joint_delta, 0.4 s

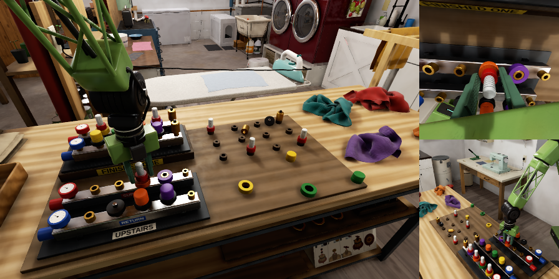R joints -18 22 128 0 31 145, 605 176 939, -1 -1 -100, 80 -60 0, 39. Torso joints 552. Base. Camera 272 -137 1367, 76 27 -59, 33 -94 0

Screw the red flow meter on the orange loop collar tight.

R499500500494497124500 B500500500
